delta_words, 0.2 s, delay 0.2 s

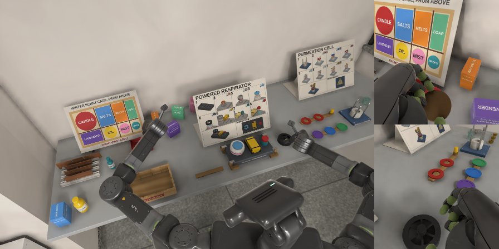R 476 990 771, -28 83 49, 87 0 50, 33, tips 15 13 109, 15 80 110, 6 44 74, -10 40 66, -21 39 60. L -229 890 797, 23 87 45, 90 -1 -44, 29, tips 14 -17 107, 16 -77 108, 6 -45 65, -10 -42 59, -22 -41 53. Base. Camera 1053, -6 74 67, 100 8 0

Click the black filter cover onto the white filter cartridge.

R left 2 down 3 away 6 tipaway 0 open 8t500494510i500508512m500500499r500500499l500500500 L right 0 close 15t501496499i501505499m500500500r500500500l501501501 B500500500
